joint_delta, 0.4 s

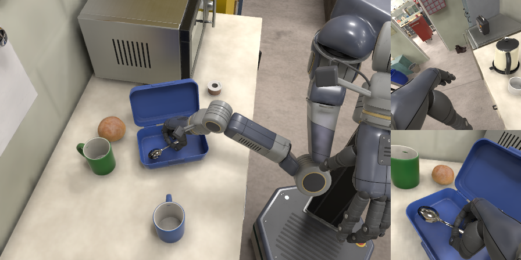R joints -23 32 85 110 -39 -69 36, 336 -532 882, 31 -8 -95, -24 -97 1, 0, tips 18 37 107, 19 52 108, 7 43 68, -10 42 61, -22 40 56. L joints -71 97 32 66 -90 -111 41, 459 -77 1280, 13 -16 -98, -79 -62 0, 96, tips 15 12 123, 21 -106 124, 4 -106 125, -13 -107 122, -28 -104 102. Torso joints 591. Camera 777 -118 1770, -49 -35 -80, -59 81 1

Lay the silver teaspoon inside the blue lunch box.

R493484513474503519511500t501504498i500498498m500500500r500500499l500500500
